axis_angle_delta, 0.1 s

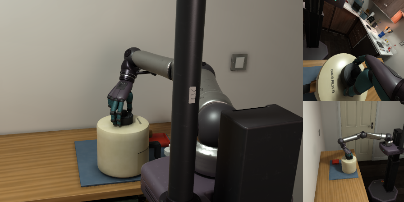R 634 68 219, 0 -1 -100, -70 72 -1, 84, tips 15 -3 125, 24 96 125, 6 97 125, -10 40 64, -21 39 59. Base. Camera -693 473 778, 88 -34 -33, -35 -93 3

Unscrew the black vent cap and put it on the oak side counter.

position: 0.0 -0.1 0.1; rotation: 0.01 0.00 -1.00 32.4; gripper: 8.4; thumb: 0.0 0.0 0.0; index: 0.0 0.0 0.0; middle: 0.0 0.0 0.0; ring: 0.0 0.0 0.1; little: 0.0 0.0 0.1
base: 0.0 0.0 0.0
